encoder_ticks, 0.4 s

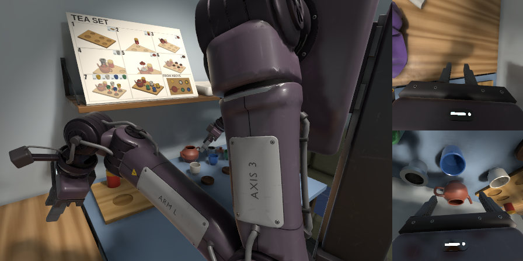R joints 1 15 31 91 -73 -48 23, 498 -363 98, 51 23 -83, -41 91 0, 104. L joints -21 11 3 131 31 -82 -136, 414 345 190, 45 24 -86, 87 -34 36, 30. Torso joints 805. Base. Camera -45 486 502, 55 -78 -31, -81 -59 5
2055,2224,2396,3081,1216,1499,2311,104,1806,2170,2086,3538,2405,1117,502,30,805,0,0,2048

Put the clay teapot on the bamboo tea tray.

2156,2282,2334,2921,1218,1523,2227,104,1806,2170,2086,3539,2405,1117,502,30,805,0,0,2048
